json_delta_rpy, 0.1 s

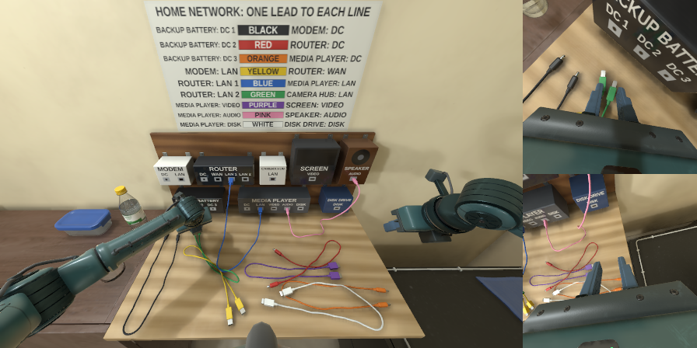R 424 -343 217, 50 0 -87, 0 -100 0, 30. L 576 249 35, 44 24 -87, 48 -88 0, 25. Base. Head 0 34. Camera 118 0 589, 83 0 -56, 0 -100 0

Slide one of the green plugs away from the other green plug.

{"left": {"position": {"x": -1.3, "y": -2.2, "z": -1.9}, "rotation": {"roll": 0.0, "pitch": 0.0, "yaw": -0.7}}}
